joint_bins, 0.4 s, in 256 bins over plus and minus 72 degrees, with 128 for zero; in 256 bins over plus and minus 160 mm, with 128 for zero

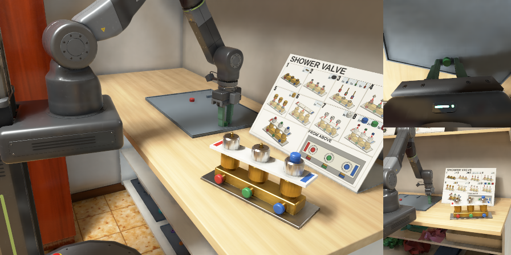R joints -13 59 89 0 32 76, 556 45 825, 0 0 -100, 89 45 0, 35. Torso joints 539. Base. Camera 53 -951 1258, 33 86 -38, 94 -34 2

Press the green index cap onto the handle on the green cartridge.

128 128 128 128 128 128 22 128 128 128 128
